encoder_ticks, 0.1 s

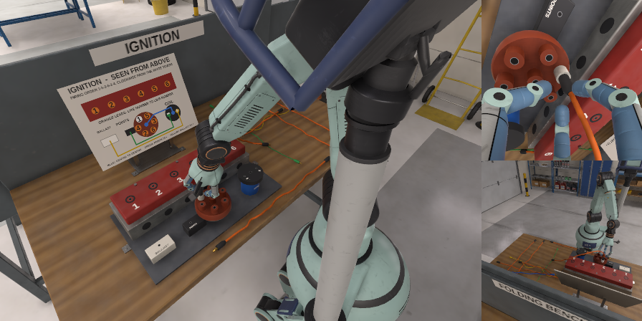R joints -24 2 135 -35 25 64, 356 111 988, 31 -7 -95, 93 -16 32, 28, tips 0 -22 146, 19 11 146, -19 11 147. Torso joints 275. Base. Camera -58 472 1621, 43 -58 -69, -80 -60 1
1774,2069,3585,1648,2331,2779,28,0,-22,146,19,11,146,-19,11,147,275,0,0,2048

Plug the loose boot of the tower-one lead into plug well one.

1755,2027,3588,1686,2373,2752,28,0,-22,146,19,11,146,-19,11,146,275,0,0,2048
